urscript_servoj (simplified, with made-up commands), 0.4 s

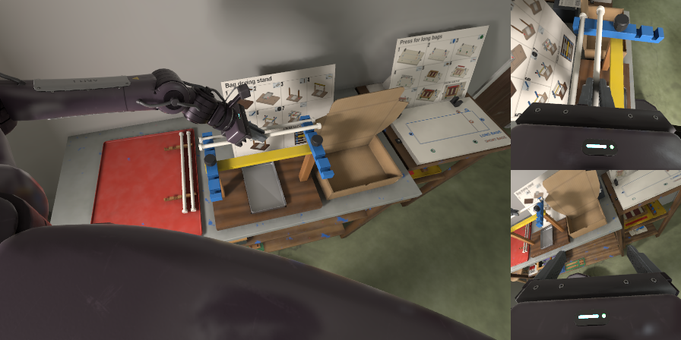R joints 70 132 -88 110 -33 44 -105, 320 -525 404, 65 42 -64, 33 -91 -26, 110. L joints 76 63 -99 106 -29 4 -111, 523 129 272, 35 -61 -71, -87 -50 0, 11. Torso joints 912. Base. Head 17 60. Camera 117 18 806, 47 15 -87, 30 -96 0
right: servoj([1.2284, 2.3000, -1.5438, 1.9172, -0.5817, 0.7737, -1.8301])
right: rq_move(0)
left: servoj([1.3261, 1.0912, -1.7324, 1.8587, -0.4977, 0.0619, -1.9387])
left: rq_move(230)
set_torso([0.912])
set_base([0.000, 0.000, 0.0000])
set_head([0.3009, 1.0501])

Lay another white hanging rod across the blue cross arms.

left: servoj([1.2872, 1.0717, -1.7456, 1.8248, -0.4585, 0.0611, -1.9667])
left: rq_move(255)
set_base([0.000, 0.000, -0.0001])
set_head([0.2996, 1.0499])
